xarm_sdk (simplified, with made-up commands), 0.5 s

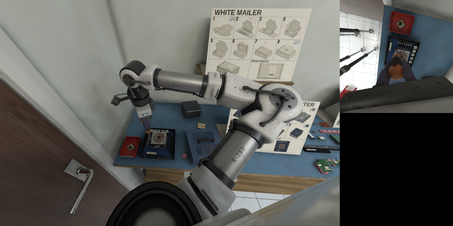R 585 -14 240, 1 -1 -100, 100 8 0, 31. Base. Head -16 45. Camera 248 -23 620, 68 -20 -71, -28 -96 0
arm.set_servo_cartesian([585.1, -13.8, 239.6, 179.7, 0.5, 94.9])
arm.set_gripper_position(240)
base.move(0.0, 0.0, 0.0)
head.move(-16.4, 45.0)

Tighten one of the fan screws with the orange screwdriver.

arm.set_servo_cartesian([587.6, -14.2, 237.5, 179.6, 0.3, 27.1])
arm.set_gripper_position(166)
